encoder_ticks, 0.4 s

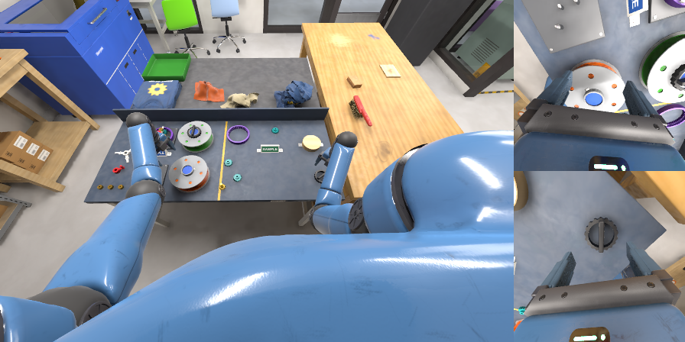R joints 39 10 97 1 -108 -158, 404 -477 95, 0 1 -100, -87 -49 -1, 94. L joints 6 44 53 0 -96 -138, 676 276 149, 0 0 -100, 75 -67 0, 94. Torso joints 785. Base. Camera 93 -19 852, 46 -14 -88, -29 -96 0
2494,2167,3152,2054,822,250,94,2114,2548,2646,2046,952,483,94,785,0,0,2048

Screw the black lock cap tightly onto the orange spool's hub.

2501,2169,3125,2050,849,226,94,2113,2549,2645,2046,952,484,94,785,0,0,2048
